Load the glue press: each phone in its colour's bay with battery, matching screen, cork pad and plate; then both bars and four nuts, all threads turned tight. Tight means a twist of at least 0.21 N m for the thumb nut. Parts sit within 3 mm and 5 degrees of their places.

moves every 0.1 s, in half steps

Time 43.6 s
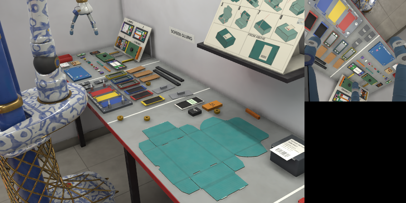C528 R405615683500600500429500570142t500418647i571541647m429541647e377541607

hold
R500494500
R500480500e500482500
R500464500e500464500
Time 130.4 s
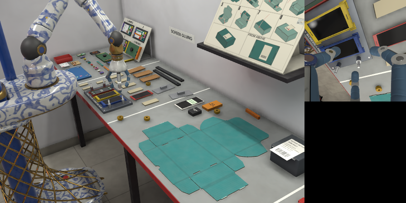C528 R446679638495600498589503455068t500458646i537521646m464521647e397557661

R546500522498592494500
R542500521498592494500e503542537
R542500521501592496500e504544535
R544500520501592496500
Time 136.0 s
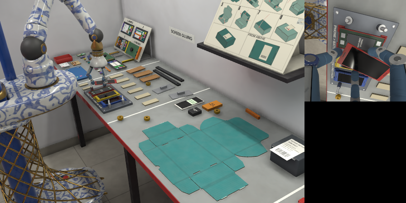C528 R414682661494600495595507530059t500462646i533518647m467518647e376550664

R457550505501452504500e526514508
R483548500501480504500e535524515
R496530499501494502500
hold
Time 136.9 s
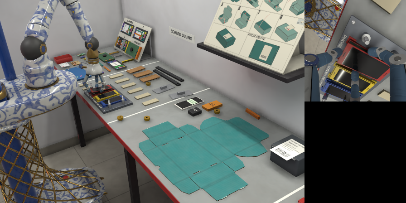C528 R408691661493600494586509551059t500462646i533518647m467519647e381553666

R503510501504500499500
R503510501504500499500
R503504501
R503500501
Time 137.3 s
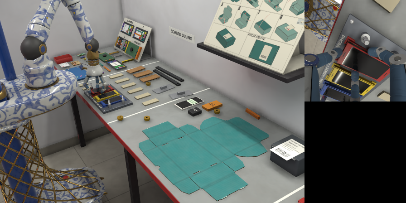C528 R409693662494600496586507551059t500462646i533518647m467518647e385554665

R503500501
hold
hold
Rt500501500i497500499m503499499
Ri499500500m501500500
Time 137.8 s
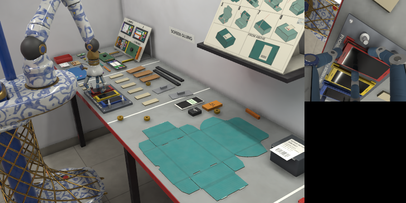C528 R409693662494600496586507551059t500462646i533518646m467518647e385554665

Rt500499500i501500500m499500500
Rt500498500i501501500m499501500
Ri502501500m498501500
Rt500498500m499501500
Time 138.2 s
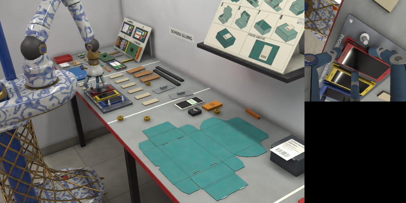C528 R409693662494600496586507551063t500460646i535519647m466519647e385554665

R502496499t500502500i497499500m503499500
R502476499t500508500i492496500m508496500
R504452494t500511500i489495500m511494500
R515440476t500511500i489494500m511494500
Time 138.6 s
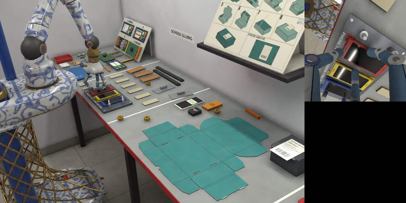C528 R410687661494600497586507551050t500466646i529516647m471516647e381550663

R531442457502500499500t500511500i489494500m510494500
R546462439501500497500t500501500i497498499m503499499
R554486425501500496500t500505498i493496497m507496497
R557498422501500496500t500503500i497499500m503499500e551500469
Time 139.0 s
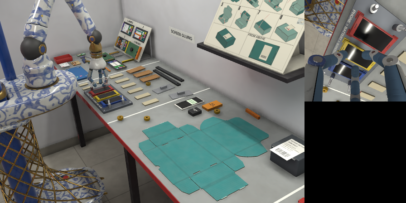C528 R419679649496600498586504551033t500474646i520512646m480512646e384544653

R556504420501500496500t500503501i498499501m502499501e555504470
R553518428501500496500t500502501e566514470
R546532439501500497500i499499500m502499500e573522472
R529542462t500505498i493496497m507496497e563528480
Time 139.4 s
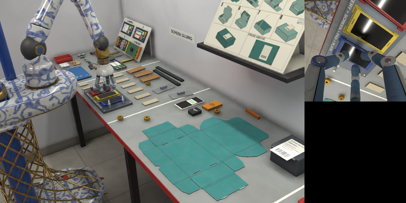C528 R431683633498600500586502551027t500478646i518511647m482511647e398547646

R509542484t500501500i500499500m500499500e548526487
R501526497i501501501m498501501e525514493
R500508500e508504497
Re500498500
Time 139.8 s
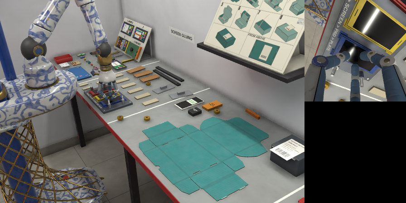C528 R432689631498600499586502551024t500479646i517510646m483510646e405551645

hold
hold
R500506500499500498500
R500510500
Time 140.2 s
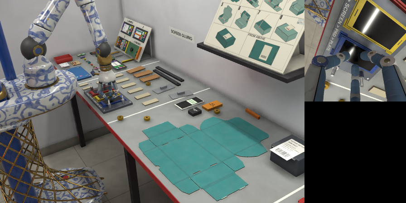C528 R432689631499600499586501551026t500479646i518511647m482510647e405551644

R500512500
R500512500
R499508498
R497502499
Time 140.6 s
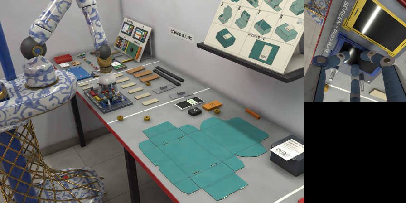C528 R432692631499600499586501551026t500479646i518511647m482510647e408552643

hold
hold
R500496500
R500490500i501499500
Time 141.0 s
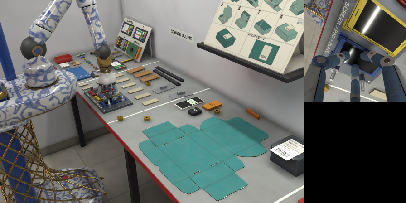C528 R432691631499600499586501551026t500479646i518511647m482511647e408552643

R500486500i501500500
R500486500
R500492500
hold
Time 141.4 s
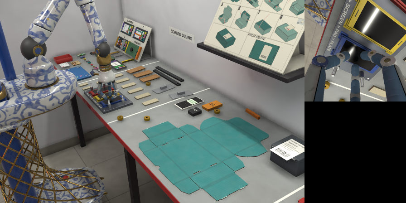C528 R431689631499600499586501551026t500479646i518511647m482511647e405550644

hold
R504472505t500494500i505503500m495503500
R510448516t500489500i509505500m490506500
R526452544t500484500i514508500m486508500
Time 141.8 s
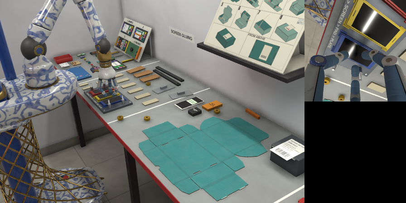C528 R432683633500600499586501551035t500474646i522513647m478513647e399547646

R547470570t500483500i516509500m484509500
R556486586e479528559
R558494590t500493500e491536557
R558498590e499538549
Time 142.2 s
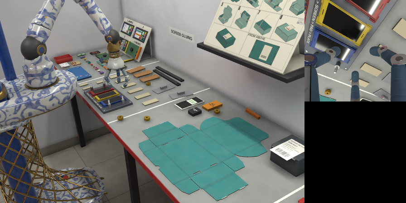C528 R444679650499600499586502551069t500457647i537521647m463521647e394552658

R558500590e505542543
R558502592e508544540
R558500590e513548536
R558500590e516550533
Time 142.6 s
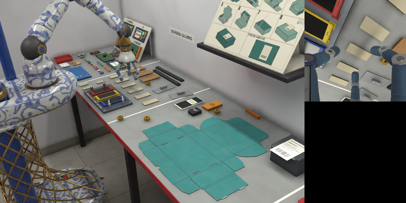C528 R457679670499600498586502551071t500456647i538522647m462522647e396563667

R558500590e520552527
R560500589e525558523
R559504587e530564519
R555522582
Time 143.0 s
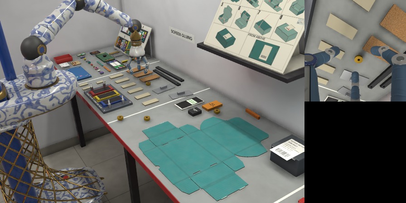C528 R469679690499600498586502551071t500456647i538522647m462522647e402577673

R547540570
R528552543
R512552517
R505532502
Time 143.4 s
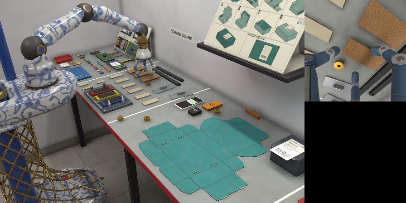C528 R476689700499600498586502551071t500456647i538522647m462522647e408591675

hold
hold
hold
R500516500502500499500
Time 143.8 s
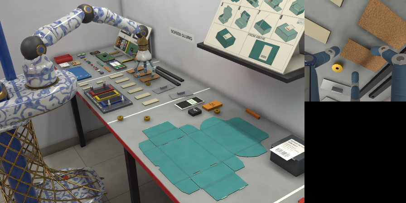C528 R476690700499600499586501551071t500456647i538522647m462522647e409591674

R500532500
R500532500
R500524500
R497514499
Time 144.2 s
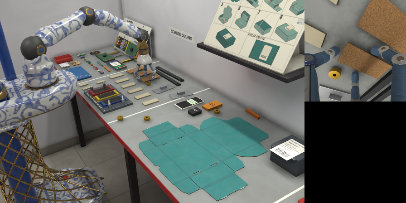C528 R476697700499600500586501551071t500456647i538522647m462522647e410595675

R500504500
hold
Rt500503500i497499500m503498500
R500500500t500508500i492496500m508496500
Rt500512500i489494500m511494500
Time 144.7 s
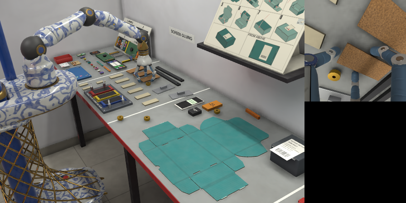C528 R476698700499600500586501551066t500459647i536521647m465520647e410595675

Rt500512500i490494500m510494500
Rt500502499i496498498m504498498
Rt500499499m504498498
Rm504499498
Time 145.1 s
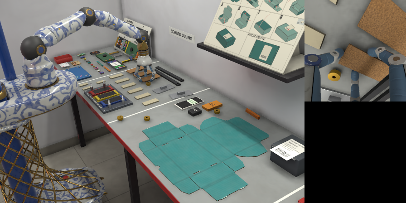C528 R476698700499600500586501551057t500464646i532518647m468518647e410595675

Ri496499499
hold
Ri497499500m504499499
hold
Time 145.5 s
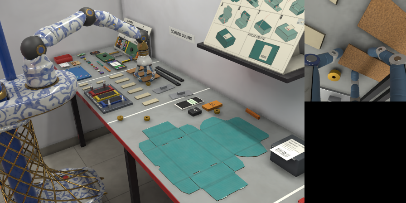C528 R476698700499600500586501551057t500464646i533518646m468518647e410595675

R500496500
R500474500
R497448497i496499499
R487430488e475446501
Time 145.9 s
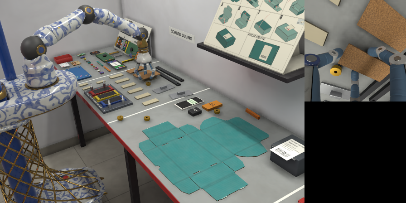C528 R476692700500600500586500551057t500464646i533518646m468517647e409591674

R477422477e463430498
R457440456e456422497
R438470439
R427488433
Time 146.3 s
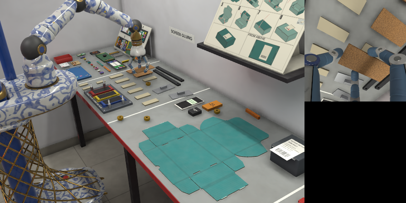C528 R467680691500600501586500551057t500464646i533518646m468517647e400575673

R426498429
R426500429
R426500429e465448479
R425500427e468452475
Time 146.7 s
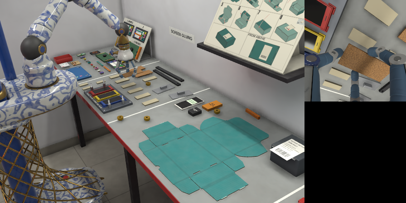C528 R450679676500600501586500551057t500464646i533518646m468517647e392561669

R426500429e474454469
R427500426e479456465
R426502429e483458464
R426502429e486462462
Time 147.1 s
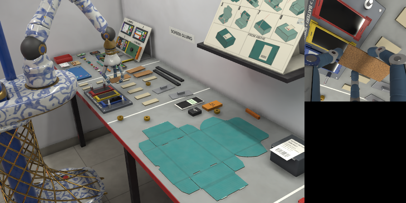C528 R434679660500600500586500551057t500464646i533518646m468517647e387551660

R428506430
R435524436
R448542449
R470550470
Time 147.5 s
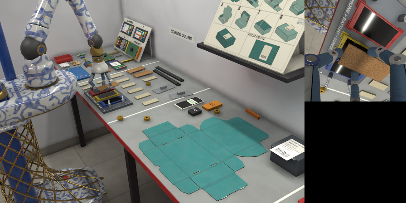C528 R420684647500600500586500551057t500464646i533518646m468517647e390546652

R489548487
R497530497
hold
Rt500501500
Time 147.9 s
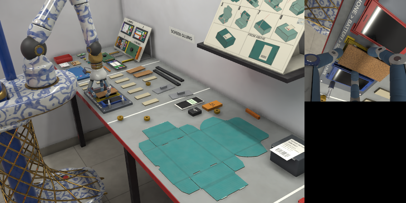C528 R418691645500600499586501551057t500464646i533518646m468517647e399549649

hold
R502502499
R500506500
R499510498501502502500m503498499
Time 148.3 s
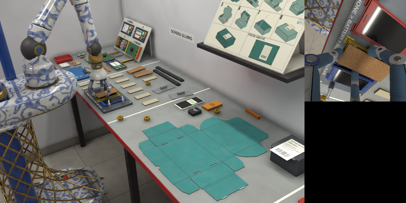C528 R418692645500600500586501551057t500464646i533518646m468517647e400550649

R501508497
hold
R500500500m504499499
hold
Ri498500500m503500500
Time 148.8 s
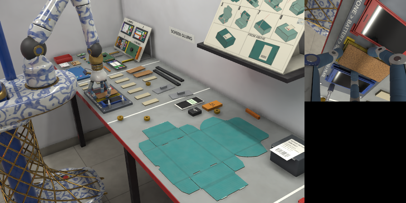C528 R418693645499600500586501550057t500464646i533518646m468517646e402551648

Ri499500500m501500500
Rt500499500i501500500m499500500
Rt500498500i501501500m499500500
Rt500497500i502501500m498501500
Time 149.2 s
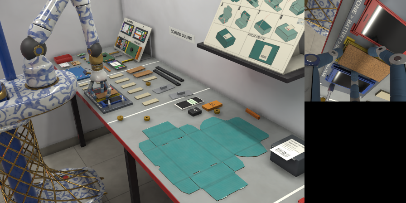C528 R418693645499600500586501550059t500463646i534518646m467517647e402551648

Rt500497500i502502500m498501500
Rt500497500i503502500m497502500
Ri501501500m498502500
Rt500498500i501501500m499502500
hold
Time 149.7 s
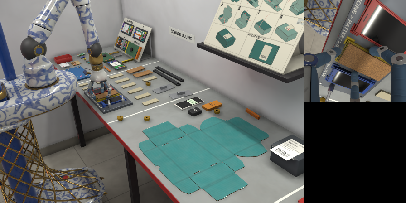C528 R418693645499600500586501550066t500459646i536520646m464520647e402551648

R500496500t500497500i502502500m498502500
R501474502m498502500
R503450508
R509440531
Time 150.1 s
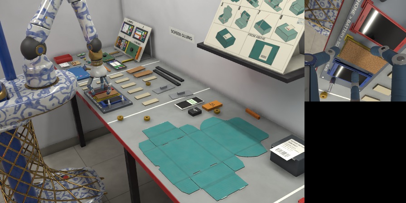C528 R419685647499600500586501550070t500457646i538521646m463521647e394547651

R521442558498498501500
R531464580e439510550
R536488593499498498500e467528555
R540498598499496498500e481536554
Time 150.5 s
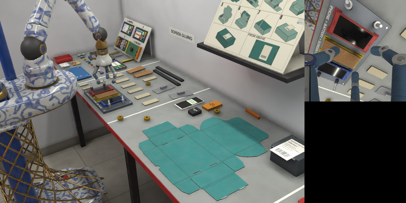C528 R425679662499600499586501551071t500456646i538522646m462521647e381548660

R537500597500496500500e490538548
R537500597502496499500e496540542
R537500597e499540539
R537500597502496499500e503544537
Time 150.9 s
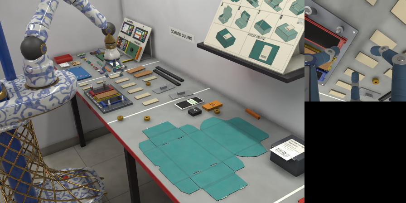C528 R434679686499600499584502554071t500456646i538522646m462521647e379557671

R537500597502496499500e508546535
R539500597502496499500e512550534
R539500597502496499500
R537500597504496499500
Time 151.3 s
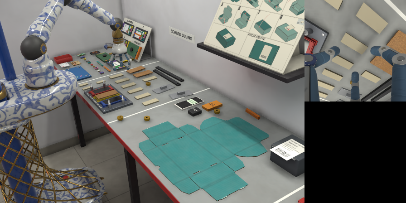C528 R442679707499600498582502556071t500456646i538522646m462521647e382569679

R537500597504496499500
R539500597
R539506597502498499500
R536524587502496499500
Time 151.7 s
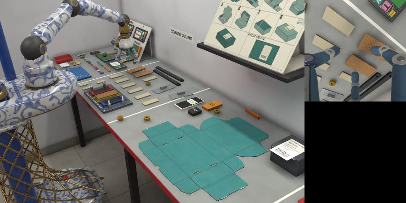C528 R450680728499600498581502558071t500456646i538522646m462521647e389584683

R530542572
R518552544
R508552516
R503530503
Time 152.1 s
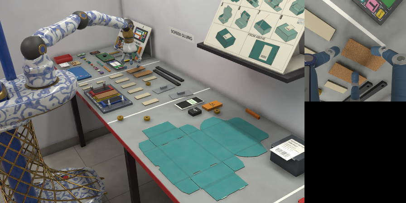C528 R453690736499600498581502559071t500456646i538522646m462521647e398601684

R503510501
hold
hold
R500514500
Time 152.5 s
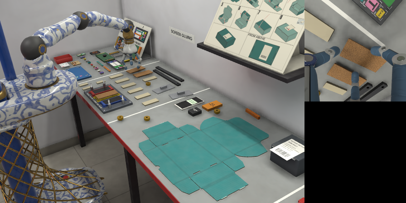C528 R453691736499600499581501559071t500456646i538522646m462521647e398602684

R498530501502498499500
R499534498
R499524498
R500514500
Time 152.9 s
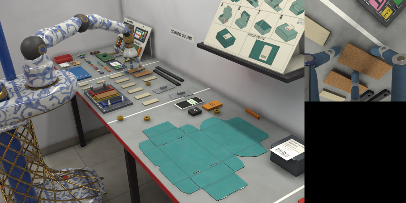C528 R453697736500600500580500560071t500456646i538522646m462521647e398605684

hold
hold
Rt500502500i498499500m502499500
Rt500508500i493496500m507496500
R500500500t500512500i490494500m510494500
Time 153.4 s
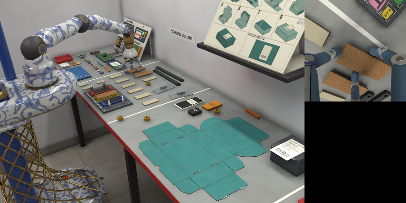C528 R453698736500600500580500560063t500461646i534520646m466520647e398606684

Rt500512500i490494500m510494500
Rt500501500i498499500m502499500
Rt500499499i496499498m504499498
Ri496499498
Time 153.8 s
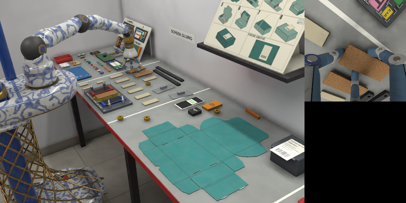C528 R453698736500600500580500560057t500464646i533518647m468518647e398606684

Ri497499499m503499499
hold
hold
R500472500
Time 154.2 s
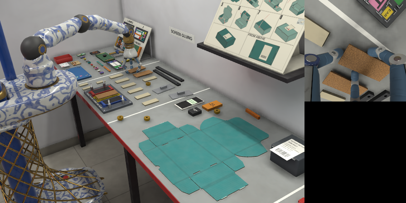C528 R453697736500600500580500560057t500464646i533518646m468518646e398606684

R499442496e482460504
R489422481
R478420463500502500500
R465442438498504501500
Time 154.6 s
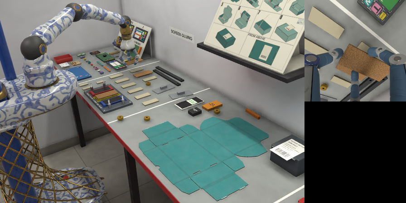C528 R450681731500600501581500559057t500464646i533518646m468518646e392591684

R451474418498504501500
R443492408498504501500
R442498404
R442500404498504501500e459434474
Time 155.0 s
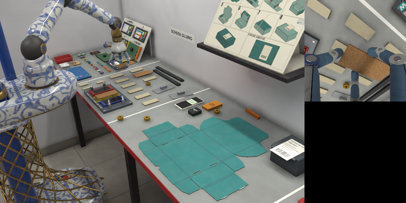C528 R438679711500600501582499557057t500464646i533518646m468518646e381571680

R443502406e465444474
R443502406498504501500e472446470
R445500405496504501500e479448465
R445500405496504501500e484452461
